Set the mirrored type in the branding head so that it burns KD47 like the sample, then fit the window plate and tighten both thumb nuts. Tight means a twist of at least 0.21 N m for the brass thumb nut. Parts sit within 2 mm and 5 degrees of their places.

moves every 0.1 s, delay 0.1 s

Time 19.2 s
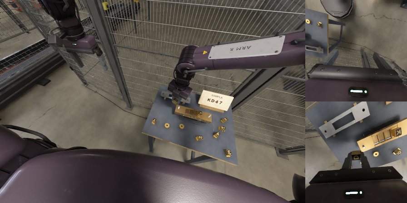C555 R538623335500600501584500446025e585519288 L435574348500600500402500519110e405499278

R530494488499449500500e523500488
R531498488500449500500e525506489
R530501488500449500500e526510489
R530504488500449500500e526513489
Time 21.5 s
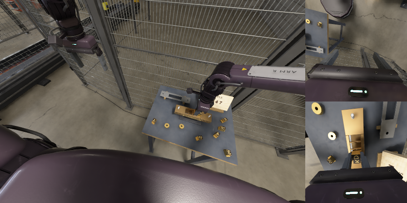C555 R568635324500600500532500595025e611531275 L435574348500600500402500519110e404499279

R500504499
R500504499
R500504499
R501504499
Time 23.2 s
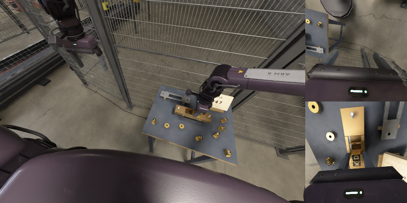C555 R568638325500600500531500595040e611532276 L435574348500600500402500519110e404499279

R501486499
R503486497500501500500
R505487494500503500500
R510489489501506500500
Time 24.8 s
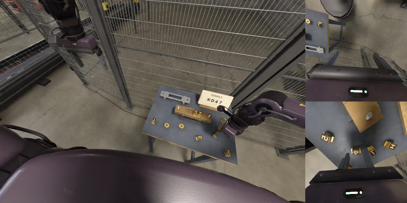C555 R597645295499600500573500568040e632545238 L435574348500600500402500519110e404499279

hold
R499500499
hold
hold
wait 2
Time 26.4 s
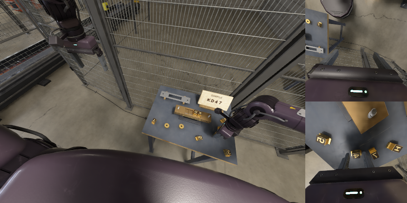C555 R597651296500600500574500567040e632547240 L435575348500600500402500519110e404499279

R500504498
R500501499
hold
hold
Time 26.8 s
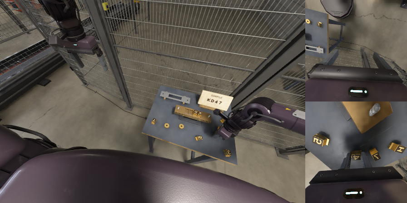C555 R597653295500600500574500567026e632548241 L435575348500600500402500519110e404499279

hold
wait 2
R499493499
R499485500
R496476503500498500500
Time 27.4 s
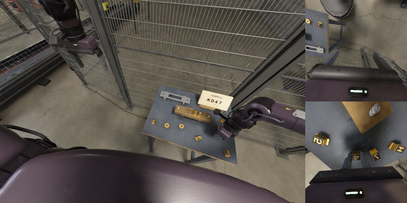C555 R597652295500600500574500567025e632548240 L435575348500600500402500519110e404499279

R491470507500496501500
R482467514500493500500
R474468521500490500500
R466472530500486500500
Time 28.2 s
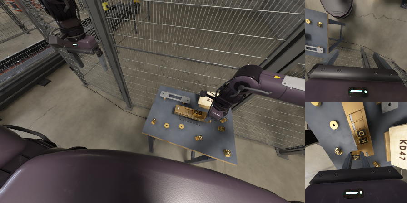C555 R576630314500600500550500586025e622536262 L435574348500600500402500519110e404499279

R471498524501488501500e475497530
R481503516501492501500
R489506509500495500500
R496510503
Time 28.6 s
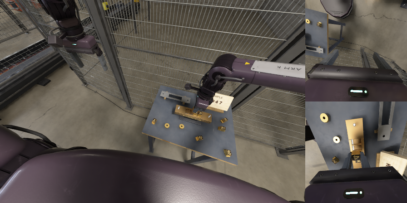C555 R564629325500600500534500594025e612533275 L435574348500600500402500519110e404499278

R500512500
R501511499
R501508499
R500504498
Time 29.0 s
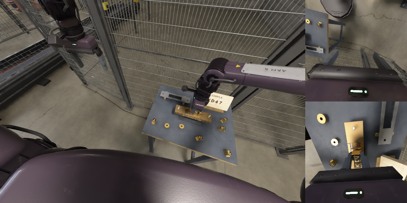C555 R562634327500600499532501595025e610535278 L435574348500600500402500519110e404499278

hold
R500499499
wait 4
R501499498
R502499498
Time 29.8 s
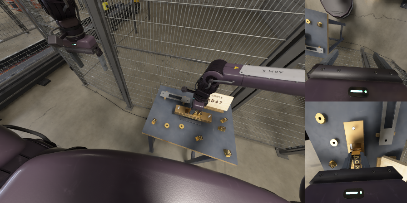C555 R562635327500600500532500595025e610536278 L435574348500600500402500519110e404499278

hold
hold
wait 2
R500501499
R500502499
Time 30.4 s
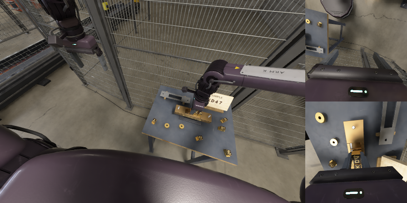C555 R563635326500600500532500595025e610536278 L435574348500600500402500519110e404499278

R501503499
R501504499
R500505499
R500504499
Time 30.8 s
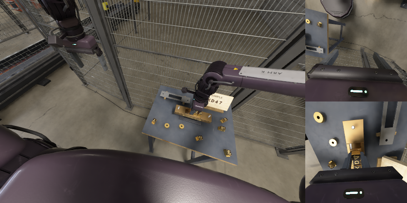C555 R563637327500600500532500595025e610537278 L435574348500600500402500519110e404499278

R500504498
R501503498
hold
hold
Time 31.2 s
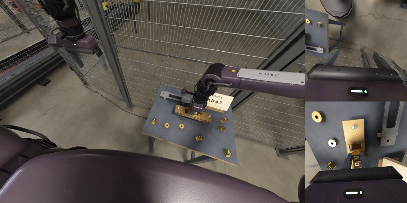C555 R562639326500600500532500595025e610538279 L435574348500600500402500519110e404499278

R500500499500500500515
hold
hold
hold
hold
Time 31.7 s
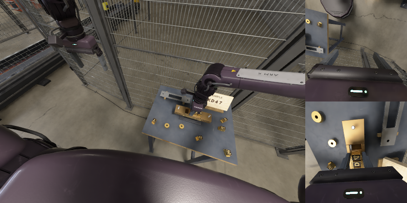C555 R562639327500600500532500595040e609538279 L435574348500600500402500519110e404499279

hold
R501497499
R501492499
R500487499
R500485498
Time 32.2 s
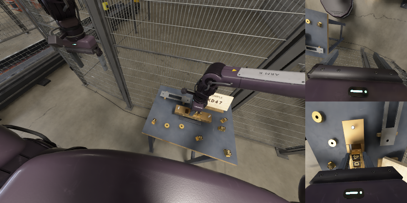C555 R563638327500600500532500595040e610538278 L435574348500600500402500519110e404499278

R502486497501502501500
R507488496501506500500
R514491493500513500500
R522493489500522500500
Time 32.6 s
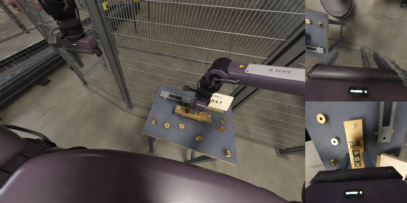C555 R564632326500600500536500593040e612535276 L435574348500600500402500519110e404499279

R531496484500531500500
R539498480500539500500
R545502478500544500500e523506466
R547505477500546500500
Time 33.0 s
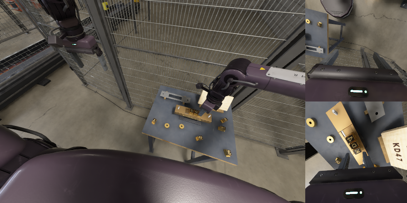C555 R577630320500600501573500568040e621537265 L435574348500600500402500519110e404499278

R546508477500547500500
R545513477500546500500
R540517479499542500500
R534518482500535499500
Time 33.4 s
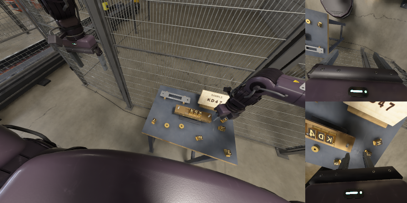C555 R597634311500600501600500504040e630542248 L435574348500600500402500519110e404499279

R525518487500525499500
R515518492500516500500
R508515495500508500500
R502511498500503500500e498500506
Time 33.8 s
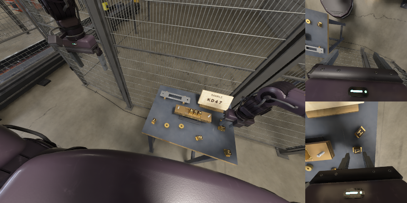C555 R608642305500600500593500464040e632546240 L435574348500600500402500519110e404499279

R500506499
hold
R499500499
hold
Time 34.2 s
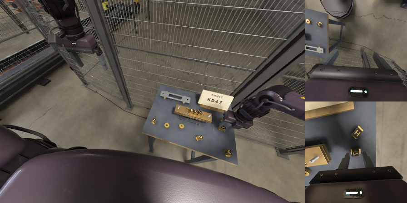C555 R609645304500600500592500461040e632546241 L435574348500600500402500519110e404498279

hold
R500499499
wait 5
R499499500
R498499500
hold
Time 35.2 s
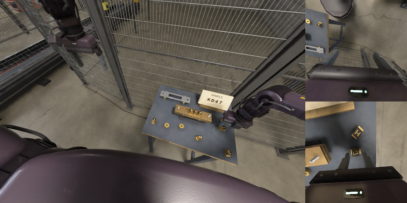C555 R609645305500600500592500461040e632546241 L435574348500600500402500519110e404498279

hold
hold
R500504498
R500508498
R499511499
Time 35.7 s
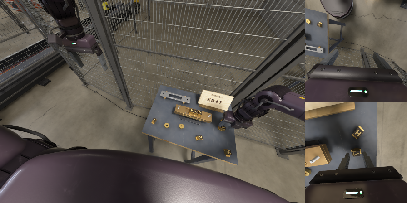C555 R609646305500600500592500461040e632546241 L435574348500600500402500519110e404498279

R499512499500500500460
R499509499
R499504499
hold
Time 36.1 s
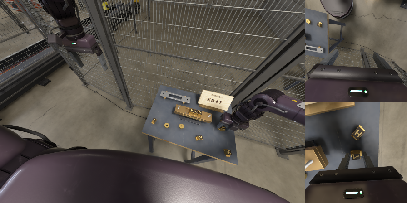C555 R609651305500600500592500461040e632548243 L435574348500600500402500519110e404498279

hold
R500499499
hold
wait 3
R500493499
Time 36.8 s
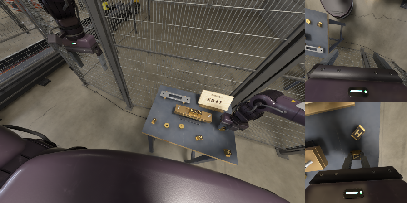C555 R609651304500600500592500461025e632548243 L435574348500600500402500519110e404498279

R499484500
R495470502501504499500
R489459503500509499500
R479454507500516500500
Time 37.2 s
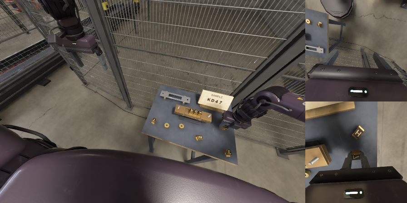C555 R608645305500600501591500459025e632546241 L435574348500600500402500519110e404498279

R469455513500523500500e493481521
R460464518499532500500e486470535
R452475522499538500500e480469543
R449486523500542500500e475475545
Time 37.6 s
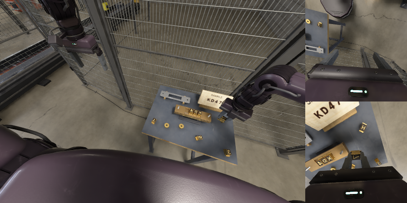C555 R598628310501600501576500436025e629538249 L435574348500600500402500519110e404499279

R447493523500543500500e472484546
R448499522500543500500e468489545 L500499498
R451503521500541500500e467496542
R458507518501535501500e472504534
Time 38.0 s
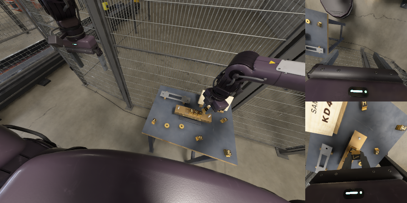C555 R573624321501600499516499401025e617530268 L435574348500600500402500519110e404499279

R466510514501528501500
R478512509501520500500
R487512505501512500500
R495512502500505501500
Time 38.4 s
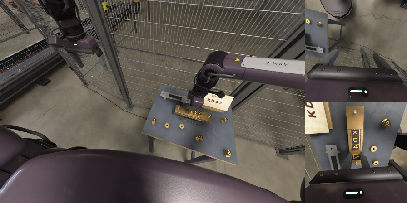C555 R558628328501600499473500404025e607533280 L435574348500600500402500519110e404499278

R499512500
R502511499
R501509498
hold
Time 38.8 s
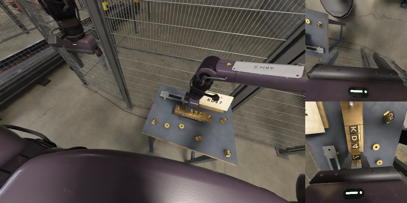C555 R556634329500600499468499405025e605536282 L435574348500600500402500519110e404499278

hold
R501499499
hold
hold
hold
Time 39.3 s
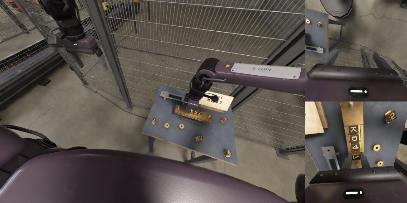C555 R556635329500600499468499405025e606537282 L435574348500600500402500519110e404499278

hold
hold
R501499498
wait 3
R501500499
R501501498
R501502498
R500503499
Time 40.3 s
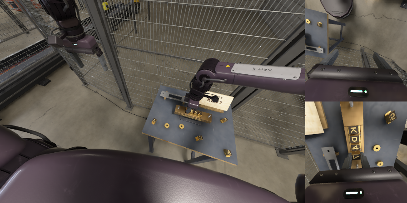C555 R557636328500600499468499405025e606537282 L435574348500600500402500519110e404499278

R500504499
R501504499
R501504499
R500504498
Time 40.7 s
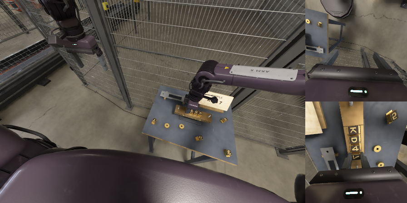C555 R557638328500600499468499405025e606538282 L435574348500600500402500519110e404499278

R500503498
hold
hold
R501500499500500500515
hold
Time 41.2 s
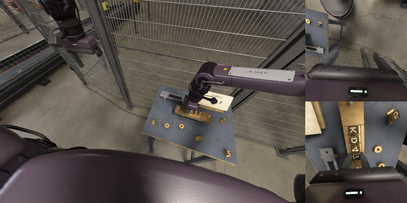C555 R557639328500600499468499405025e605539282 L435574348500600500402500519110e404499278

hold
hold
hold
hold
